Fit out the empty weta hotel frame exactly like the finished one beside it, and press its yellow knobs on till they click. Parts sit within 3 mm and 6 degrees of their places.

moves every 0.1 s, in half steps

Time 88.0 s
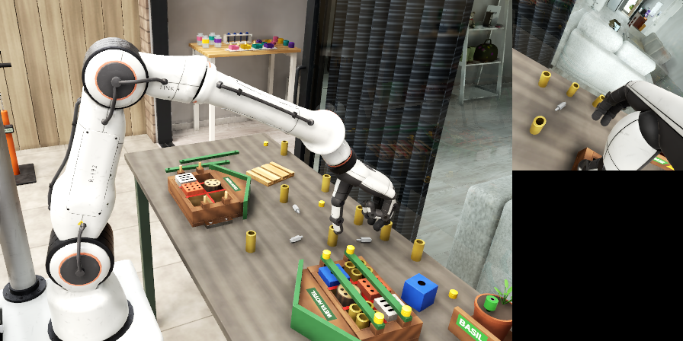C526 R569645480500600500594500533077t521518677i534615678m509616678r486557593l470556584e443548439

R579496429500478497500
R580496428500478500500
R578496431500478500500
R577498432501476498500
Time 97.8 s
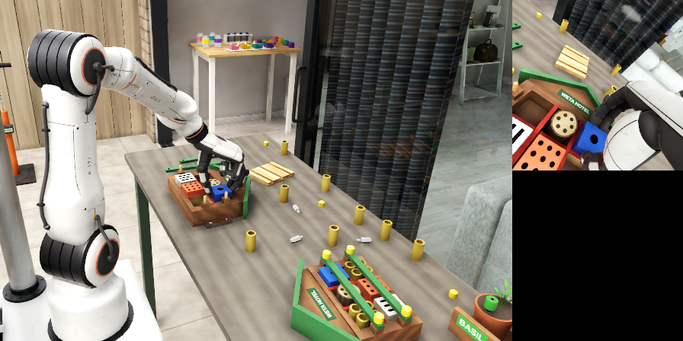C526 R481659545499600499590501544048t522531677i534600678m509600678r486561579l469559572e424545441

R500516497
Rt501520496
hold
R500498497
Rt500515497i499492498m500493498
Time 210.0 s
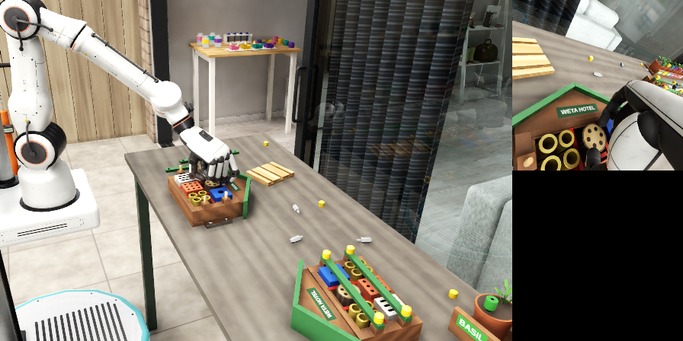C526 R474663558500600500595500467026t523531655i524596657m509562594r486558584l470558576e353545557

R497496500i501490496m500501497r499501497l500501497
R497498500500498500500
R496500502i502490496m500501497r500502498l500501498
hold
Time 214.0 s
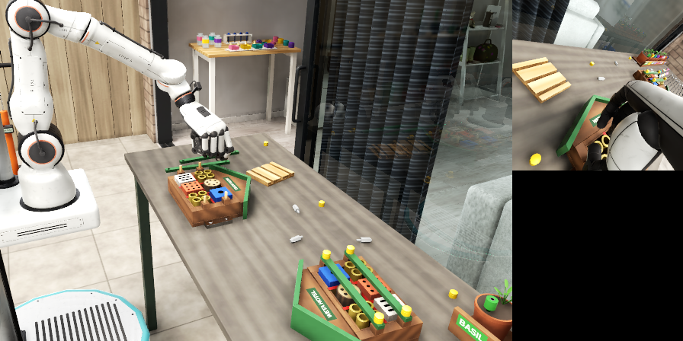C526 R471654584501600499585499448017t524538654i525592656m509562605r486557594l470555585e357545560

R489526606502532501500t500503499i500497498m500500498r500500498l500501498
R489526606503532502500t500500501i500499500m500501500r499500500l500501500
R490528605503530502500t500501500i500499500
R490528605503530502500t500503499i500496499m500500498r500500498l501500498
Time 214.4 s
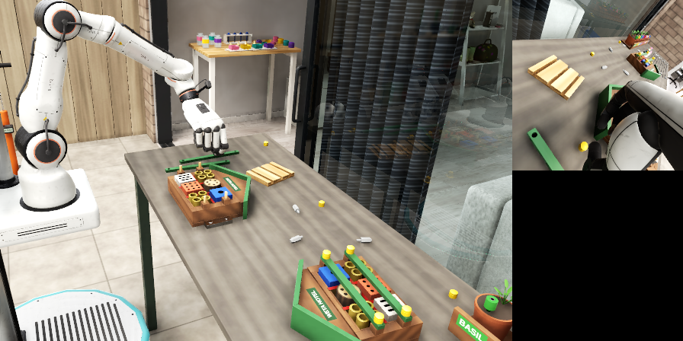C526 R468661610501600499568499426014t524541655i525591656m509562605r485557594l469556585e370549574

R489528603503532502500t500501500i500500501m500500501r501500500l501500500
R489528599503532502500i500501501r500500501
R491528587500524503500
R493530574502514504500
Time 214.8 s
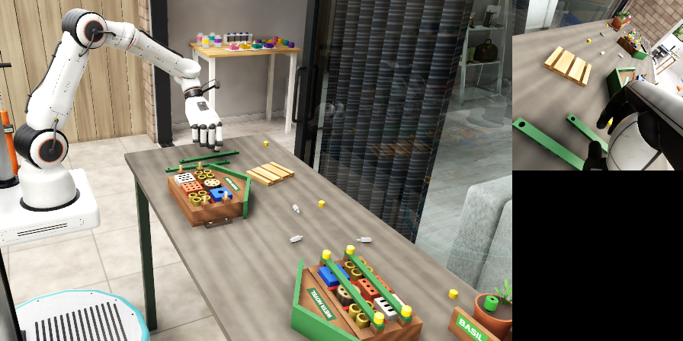C526 R466667632501600499549498413013t524542654i525591657m509562605r486557594l470556585e381557591

R495534551503506502500
R497532525
R498520509
hold
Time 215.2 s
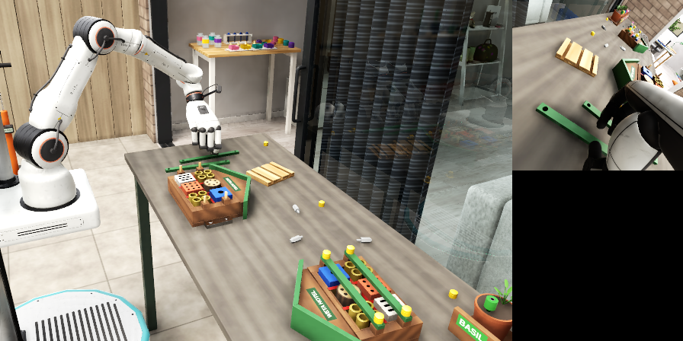C526 R465673640500600499547499412013t524542655i525591657m509562605r486557594l470556585e384562597

hold
hold
hold
hold
hold
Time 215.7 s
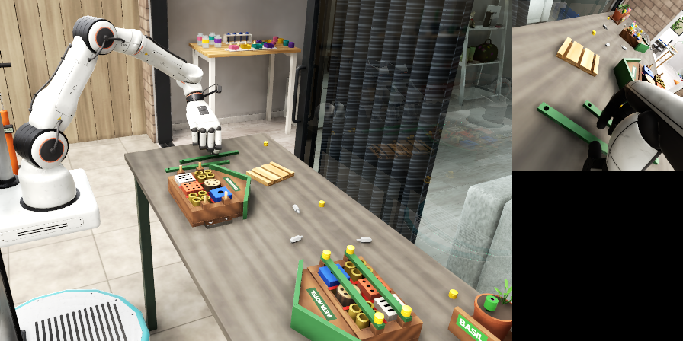C526 R465673640500600500547500412013t524542655i525591657m509562605r486557594l470556585e384562597

R499498494
hold
R500498497
hold
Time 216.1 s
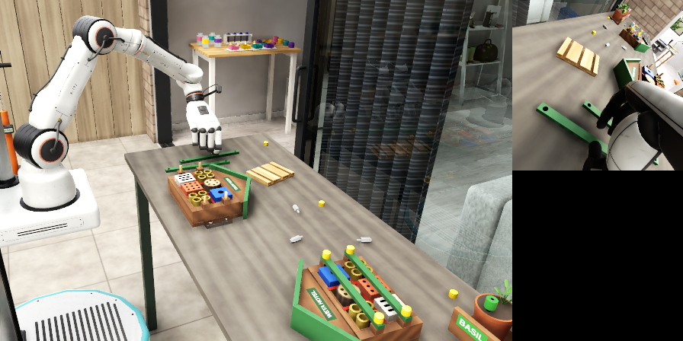C526 R465673639500600500547500412013t524542655i525591657m509562605r486557594l470556585e384562597

hold
R498510496
R498524496500502500500
R498528496
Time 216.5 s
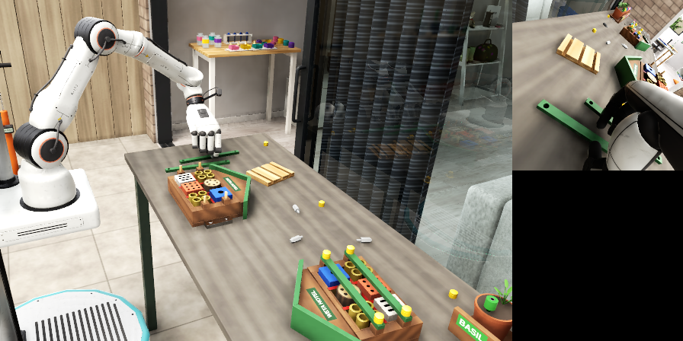C526 R465677639500600500546500411013t524542655i525591657m509562605r486557594l470556585e385563598

R498522499
hold
R500502497
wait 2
Rt500503500i500498500
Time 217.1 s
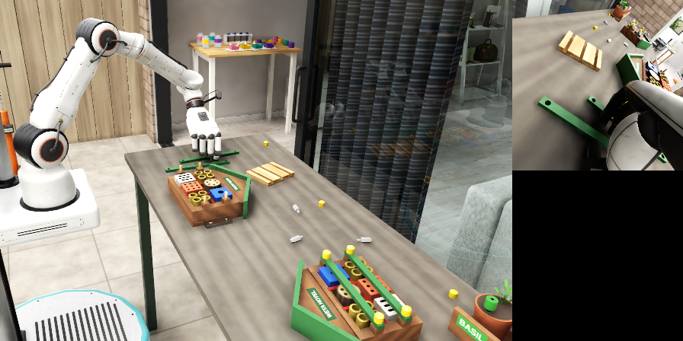C526 R465679639500600500546500411013t524542655i525590656m509562605r486557594l470556585e386564599

Rt500505500i500495500
hold
Rt500503500i500495500
Rt500502500i500496500
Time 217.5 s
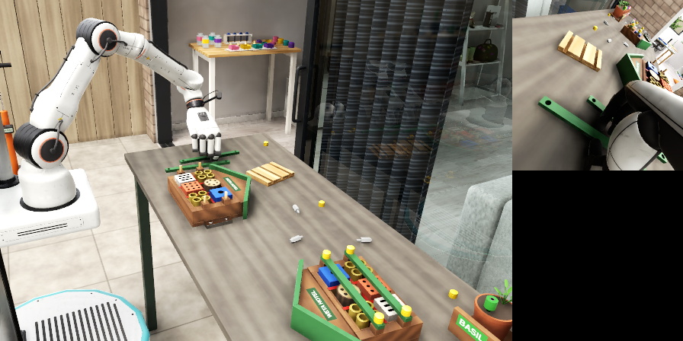C526 R465679639500600500546500411006t524547655i525586656m509562605r486557594l470556585e386564599

Rt500502500i500496500
Rt500503500i500496500
Rt500504500i500499500
Rt500501499i500499499m500500499r500500499
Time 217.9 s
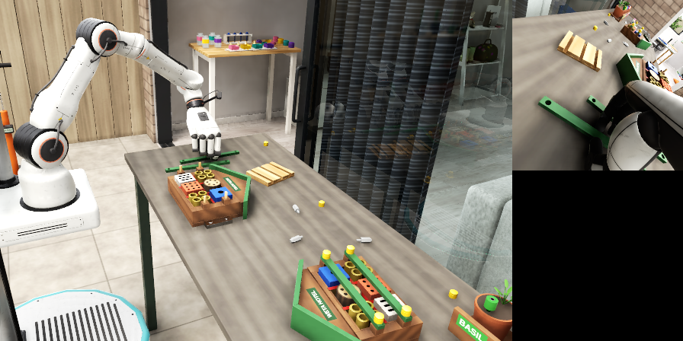C526 R465679639500600500546500411002t524549655i525583656m509562605r486557594l470556585e386564599

Rt501504497i501495497m500500496r500500496l500500497
Rt502508496i502491496m500499495l501500496
Rt501509496m500500495r500500496
Rt501509496i502491496m500500495r500500496l501501496
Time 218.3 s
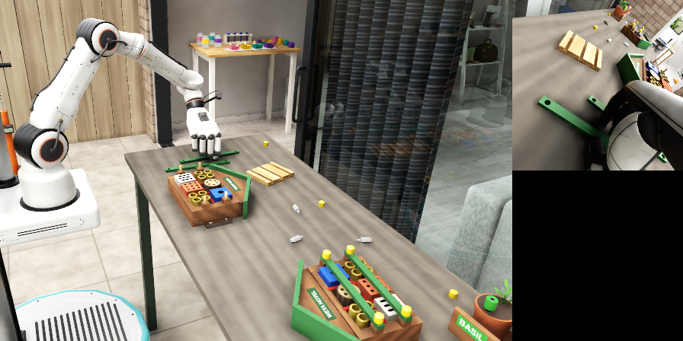C526 R465679639500600500546500411001t525550654i526582656m509562600r486557590l470556581e386564599

Rt501509496i501491496m500500496r500500496
Rm500500496r500501496l501501497
Rm500500496r500501496l500501497
Rm500500496r500501496l500501497
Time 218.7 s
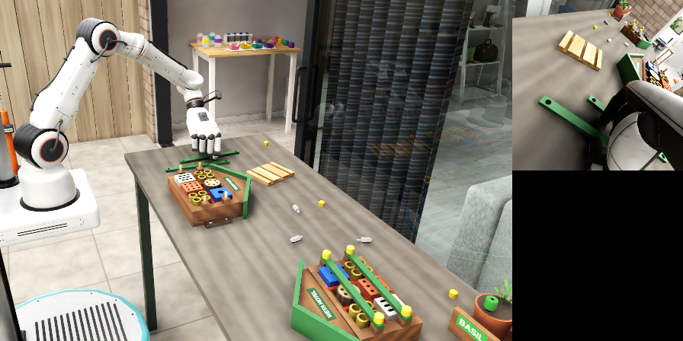C526 R465679639500600500546500411001t525550654i526582656m509562594r486558584l470558576e386564599

R500494497m500500496r500501496l500501497
R499474494
R499450487m500501497r499501497l500501498
R502426474
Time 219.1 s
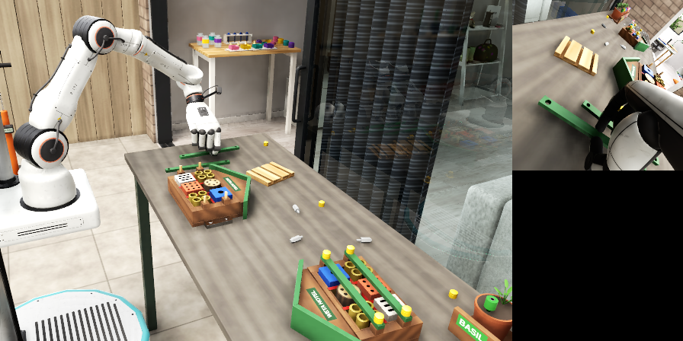C526 R465672637500600500546500411001t525550654i526582656m509563590r486559581l469559573e384562596

R504414461500498500500m500502498r499502498
R503430455500488500500
R503456452500476500500
R504474451498468499500
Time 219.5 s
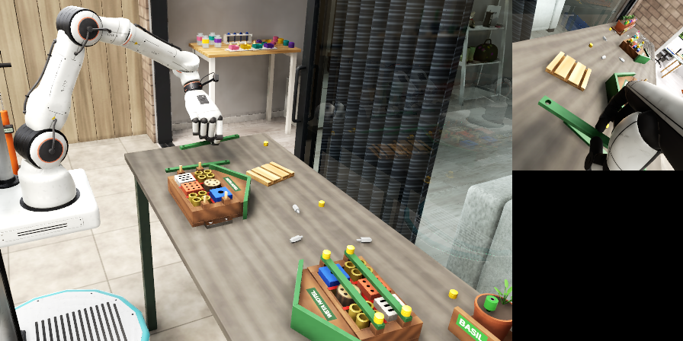C526 R466659628500600500557500418002t525550654i526582656m509564589r485560580l469559573e378554586

R506480445498466499500
R504480441498464499500
R503480438498464499500
R503480438498464499500
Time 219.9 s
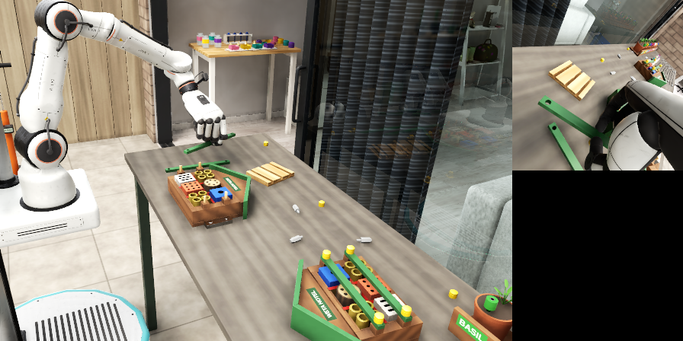C526 R467655616500600499577500437002t525550654i526582656m509564589r485560580l469559573e369548574

R503480438498462499500
R505480439500462497500
R505480439500464497500
R505480436498464499500
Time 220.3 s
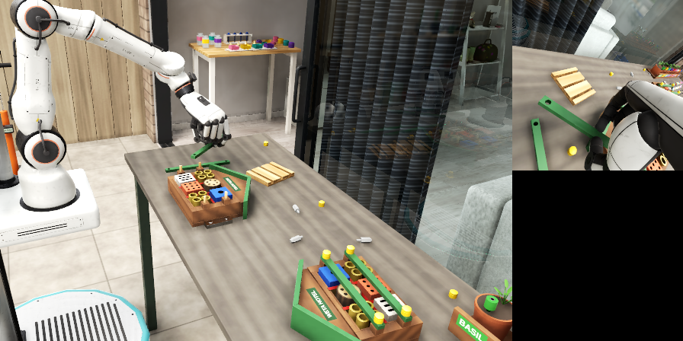C526 R469652603501600499592499462002t525550654i526582656m509564589r485560580l469559573e358545562

R505480436498464499500
R505480439500464497500
R504480441500464500500
R504482444500468500500
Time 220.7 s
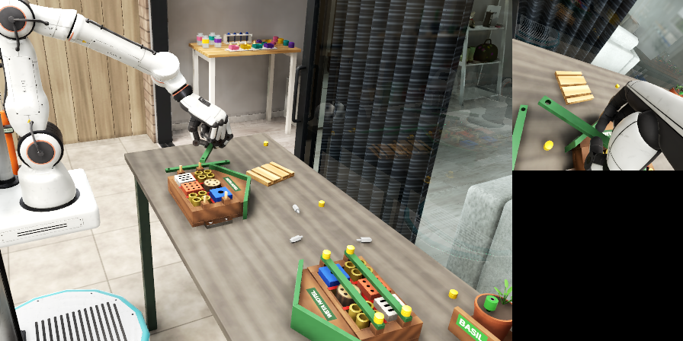C526 R470648590501600499599499488002t525550654i526582656m509564589r485560580l469559573e347545556

R505484446498470499500
R504486451498470499500
R503486455498472499500
R505486456498476499500
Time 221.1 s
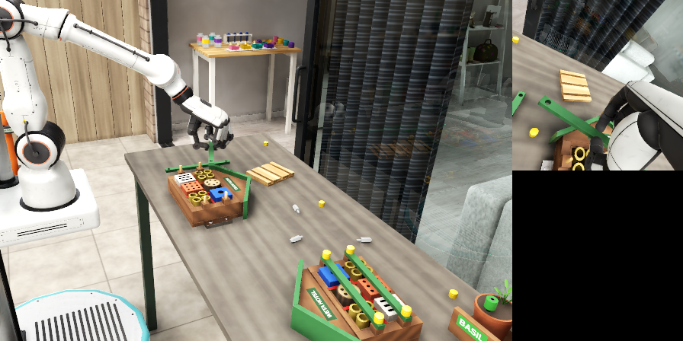C526 R471645580502600499599499510002t525550654i526582656m509564589r485560580l469559573e343545555

R504486458498476499500
R504486458500474500500
R502488457500474500500
R504492458500472500500
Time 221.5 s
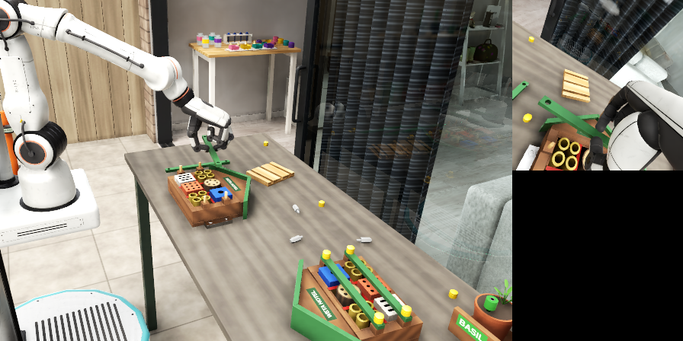C526 R472642571502600499596498529002t525550654i526582656m509564589r485560580l469559573e343545557

R502496460500468500500
R505520456500476500500
R506552448500488500500
R503562455
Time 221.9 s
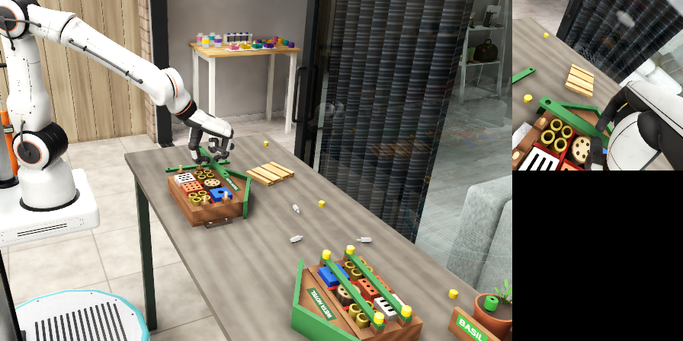C526 R473649561502600500591498542002t525550654i526582656m509564589r485560580l469559573e349545557

R499552477
R498532493
hold
hold
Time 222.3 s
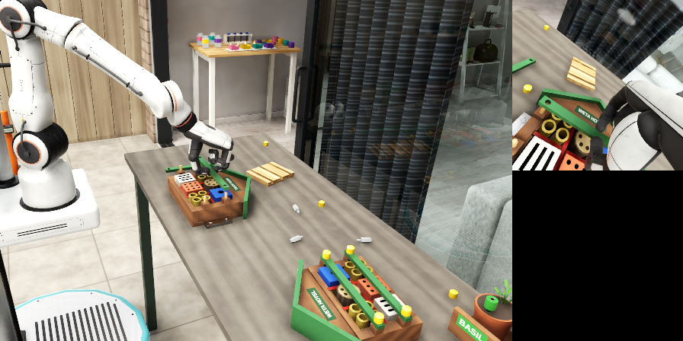C526 R473655559502600500591498542002t525550654i526582656m509564589r485560580l469559573e353545556

R499498502498500499500
hold
R500502500
R502508501500498503500
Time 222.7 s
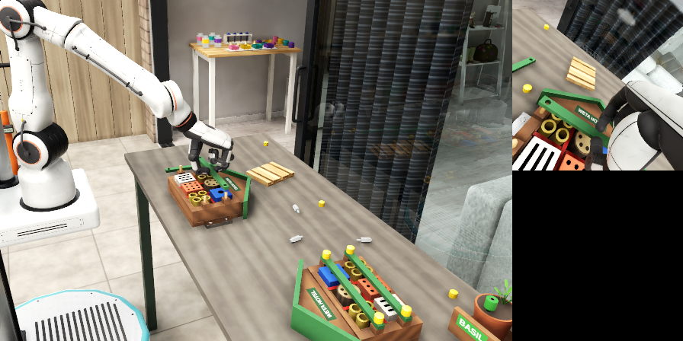C526 R473655559503600499591498542002t525550654i526582656m509564589r485560580l469559573e353545556

R500514503501496506500
R502514501502498504500
R500512500
R498514499
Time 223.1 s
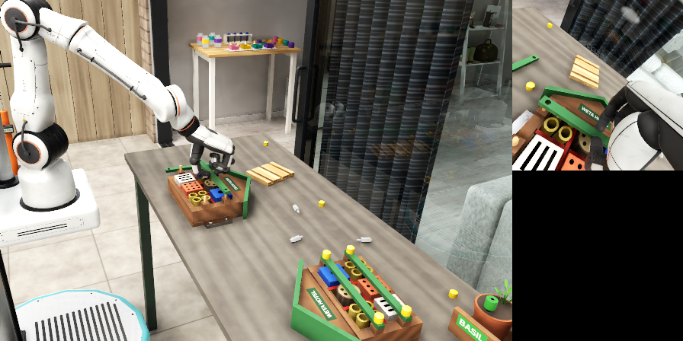C526 R473658559500600500590500544002t525550654i526582656m509564589r485560580l469559573e357545556

R500516500
R500520500
R497520500
hold
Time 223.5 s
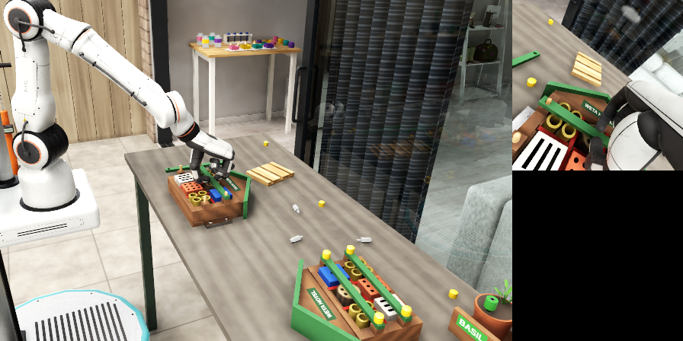C526 R473662559500600500590500544002t525550654i526582656m509564589r485560580l469559573e359545555

hold
R500500500
hold
Rt500506498i501494497
Rt500501500i500498500
Rt500499500i500501500
Rt500498500i500502500
Rt500498500i500502500
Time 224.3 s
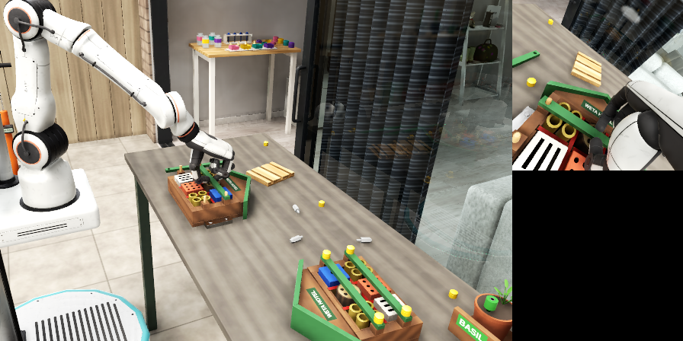C526 R474662559500600500590500543004t525548654i526583656m509564589r485560580l469559573e359545555

Rt500498500i499502500
Rt500497500i499503500
Ri499504500m500499503r500499502l500499502
Rm500498509r500499505l501497504
Ri500502500m500497511r500499505l502496506
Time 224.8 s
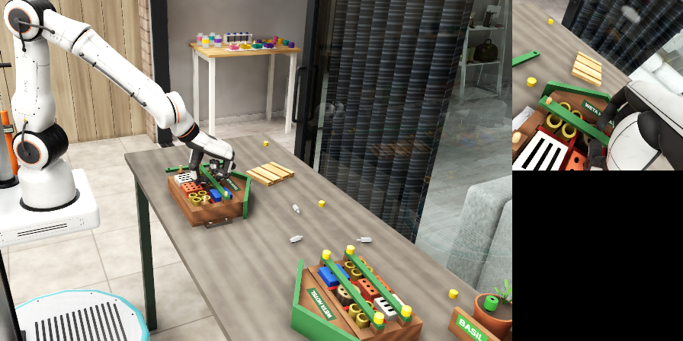C526 R474663559500600500590500543009t524545654i525588656m509563592r486559582l469558575e359545555

Rm500499510r500498509l501498507
Rm500500507r500499507
Rm500500503r500499506l500501504
Rm500500503l501500503
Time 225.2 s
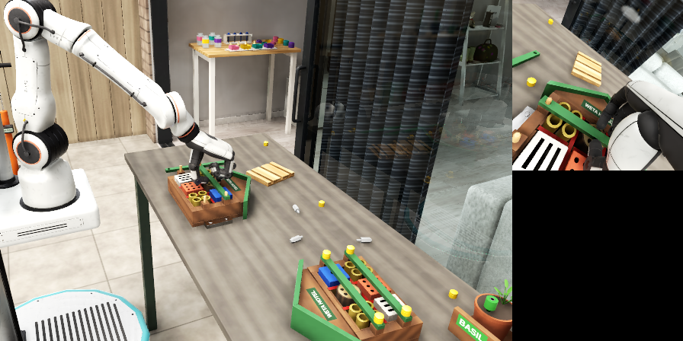C526 R474662559500600500590500543010t524544654i525589656m509561603r486557591l469556582e359545555

Rr500500503
hold
hold
R499500502
hold
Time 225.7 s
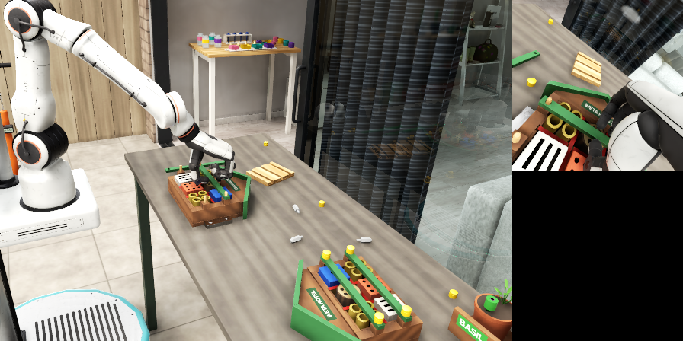C526 R474663560500600500590500543010t524544654i525589656m509561605r486557594l470556584e359545555

hold
R500474507t500499500i500502500
R502452514500498500500t500494500i499507500
R503442530500492500500i499506500
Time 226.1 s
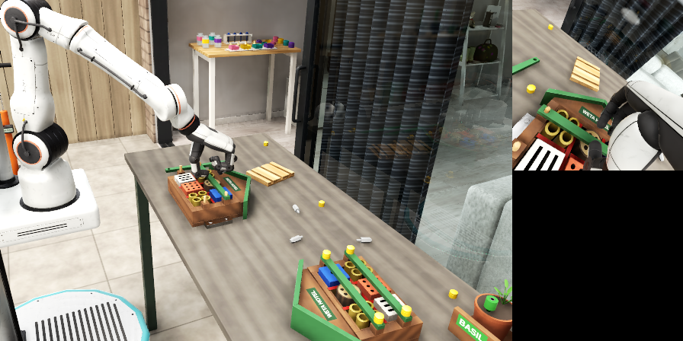C526 R474656562500600500590500544015t524541654i525593656m509561605r486557594l470556584e356545556

R504450545500486500500
R503470550500476500500
R499492546500466500500
R495506544502462501500
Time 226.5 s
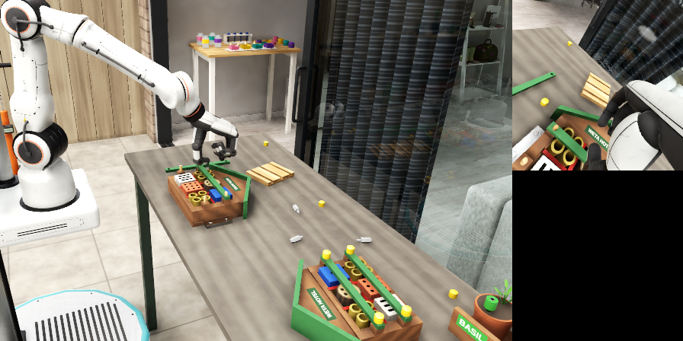C526 R474651572501600499579500562019t524538654i524595656m509561605r486557594l470556584e356545556

R494508545502462501500
R491508546502462501500
R491508546502460501500
R491508546502462501500
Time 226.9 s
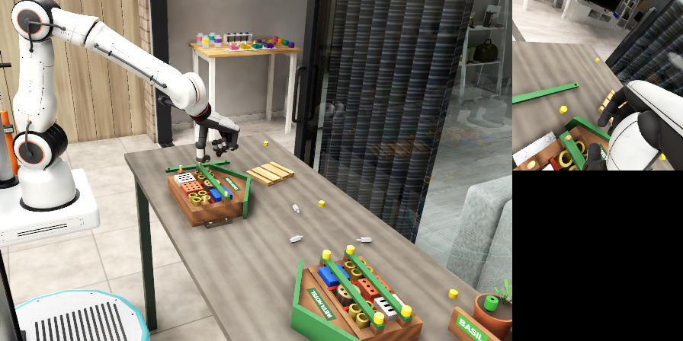C526 R473653582500600499558501582019t524538654i524595656m509561605r486557594l470556584e363546556

R490508547503462500500
R487508545502462501500
R487508545502462501500
R487508545502462501500
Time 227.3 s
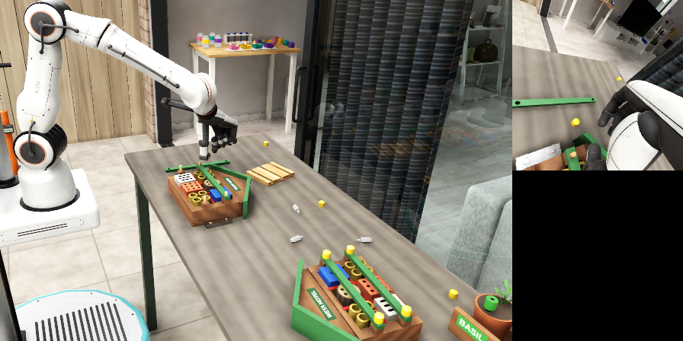C526 R470654592500600499532501595019t524538654i524595656m509561605r486557594l470556584e370547557

R484508545502462501500
R484508545502462501500
R484508545502462501500
R484506543502464501500
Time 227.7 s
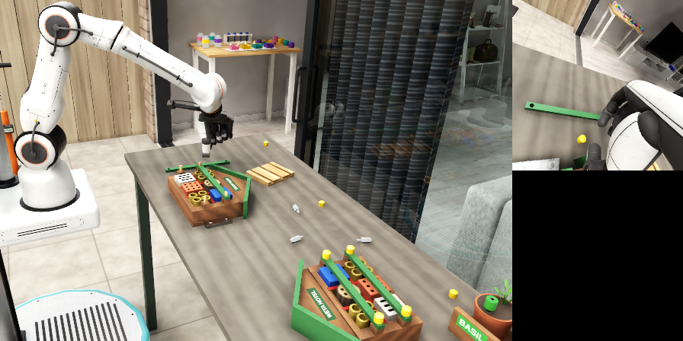C526 R467656602501600499503501600019t524538654i524595656m509561605r486557594l470556584e377549559

R481506543502464501500
R480508545502462501500
R479508542502462501500
R480512537502464501500
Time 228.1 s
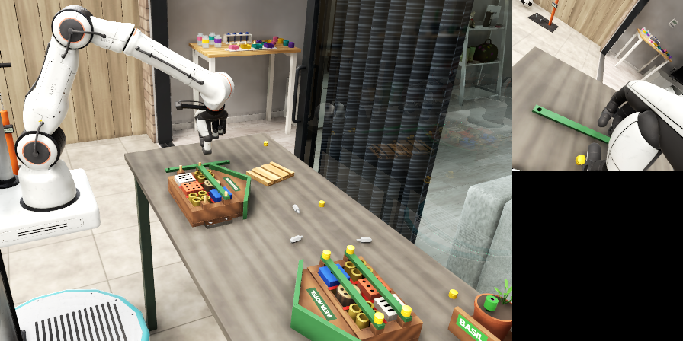C526 R462658612500600500475500597019t524538654i524595656m509561605r486557594l470556584e383551563

R477520535502466501500
R468542531500478500500
R459562525500490500500
R464560516
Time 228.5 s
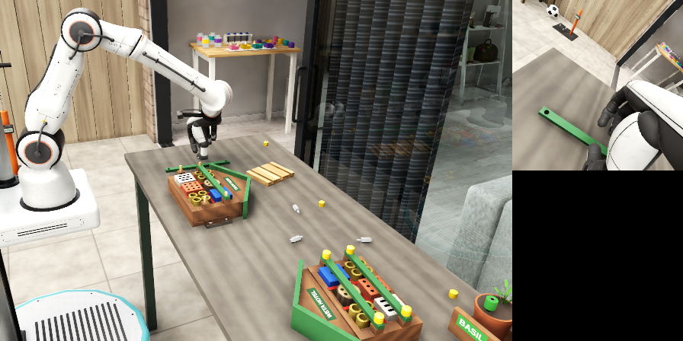C526 R455668618500600500461501592019t524538654i524595656m509561605r486557594l470556584e386553567

R480546507
R492522501
hold
hold
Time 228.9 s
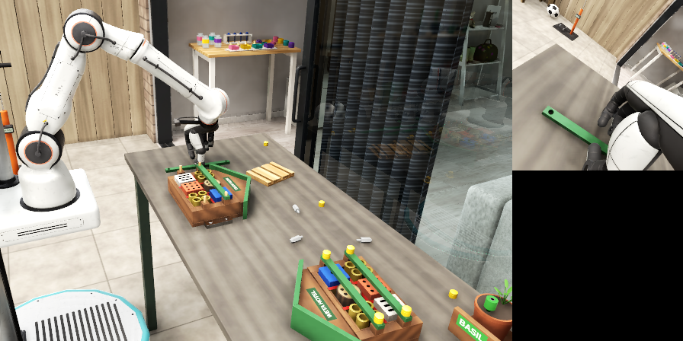C526 R454673619500600500461500592019t524538654i524595656m509561605r486557594l470556584e388554567

hold
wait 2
R496512499t500508500i500495500
R496526499
R496530499i501495500
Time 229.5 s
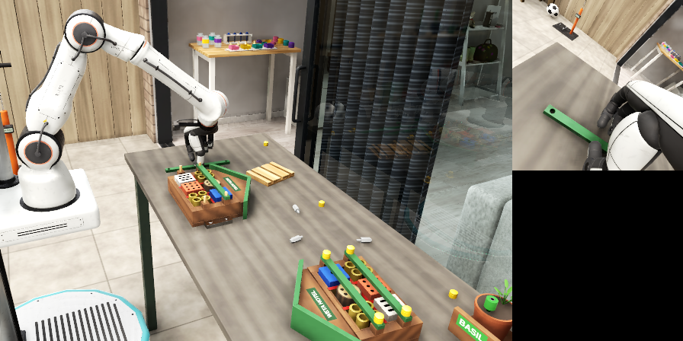C526 R453676619500600500461500592011t524544654i524592656m509561605r486557594l470556584e389554568

R497522498500500500500t500501500i501495500
R498512499i501495500
R498502499t500500501i500495500
R498500499500500500500t500502501i500496501
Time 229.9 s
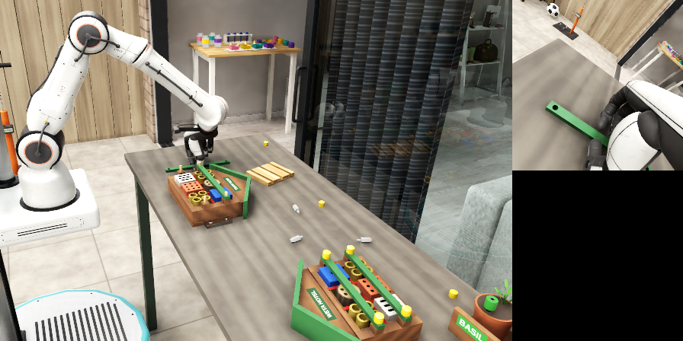C526 R453679619500600500461500592007t524545654i525586656m509561605r486557594l470556584e390555568

Rt500504500i500496501
Rt500504500i500496501
Rt500504499i501495500
Rt500501499i500498499r500500499
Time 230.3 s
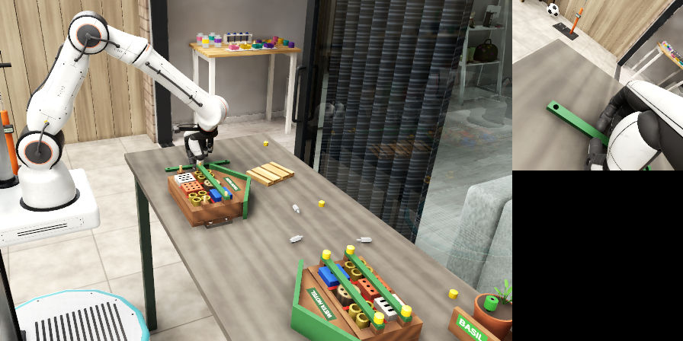C526 R453679619500600500461500592002t524548655i526582657m509561605r486557594l470556584e390555568

Rt501505497i501495497m500501497r500501496l500500497
Rt501509495i501492495m500499495r500500496l501500496
Rm500500495r500500496l501501496
Rt501510496i502491496m500500495r500500496l501501496
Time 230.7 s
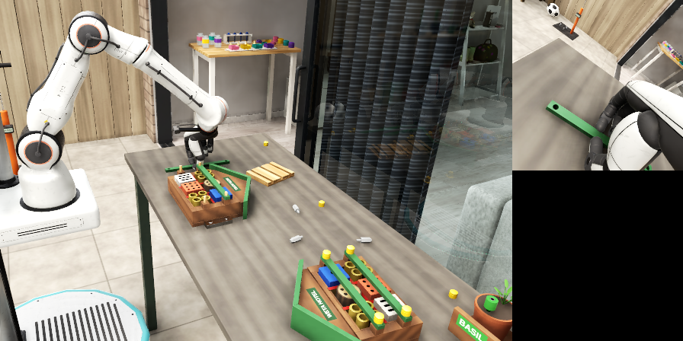C526 R453679619500600500461500592001t525549654i526582655m509561600r486557590l470556580e390555568

Rm500500495r500500496
Rm500500496r500501496l501501497
R500494497m500500496r500501496l500501497
R499476494m500500496r500501496l500501497
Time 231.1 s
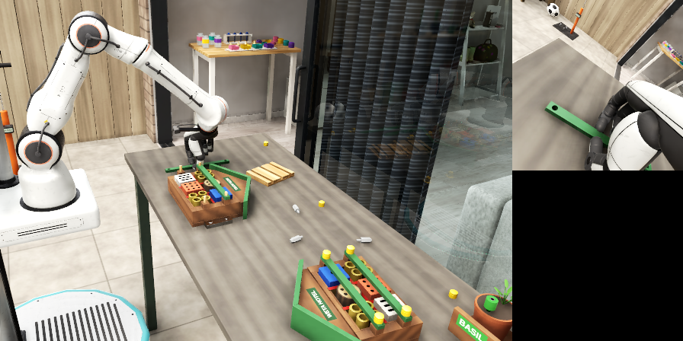C526 R453679619500600500461500592001t525550654i526582656m509562595r486558585l470557576e390555568

R503452490m500500496r500501496l500501497
R511430478500502500500
R518424469500506500500m500502498r499502498l500501498
R526438467500518500500
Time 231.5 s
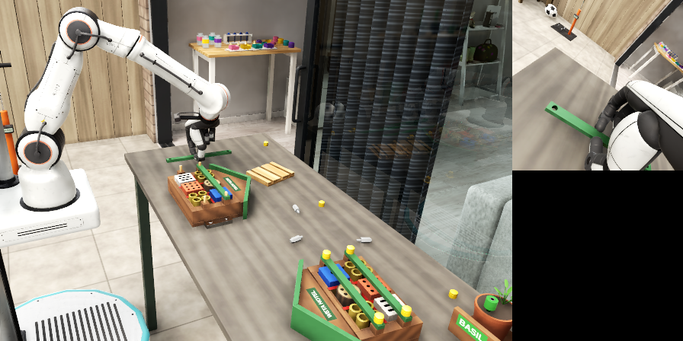C526 R456666615500600500463500593001t525550654i526582656m509562591r486559581l469559573e385552565

R531462471499530502500
R534478468499536502500m500501499r500502499
R534482468500536500500
R529482464500536500500
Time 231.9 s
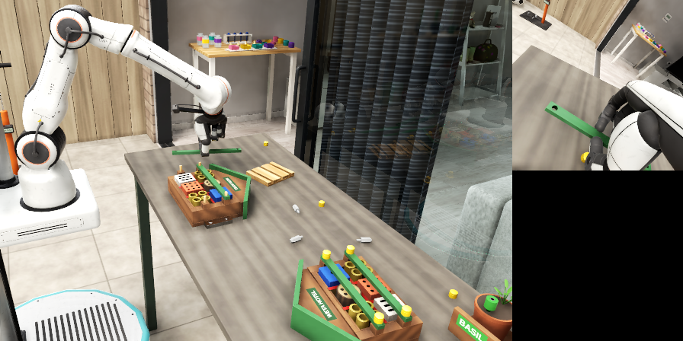C526 R463660608499600500487500599002t525550654i526582656m509564589r486561580l469559572e381551562

R525482459500538500500
R518482456500536497500
R516482455500536497500
R514480453500536500500
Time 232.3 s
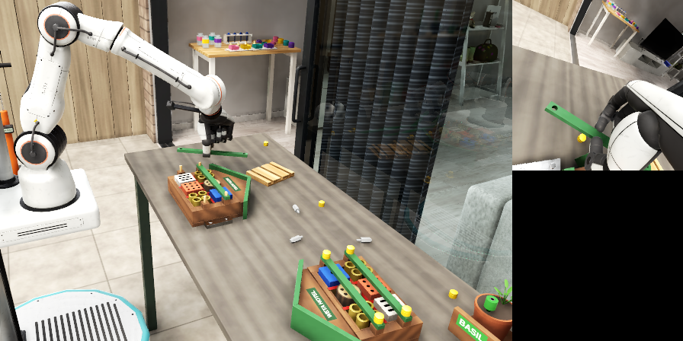C526 R468656599499600501515499599002t525550654i526582656m509564589r486561580l469559572e376548559

R513480452500536500500
R511482451498536499500
R511482451498536499500
R511482451498536499500
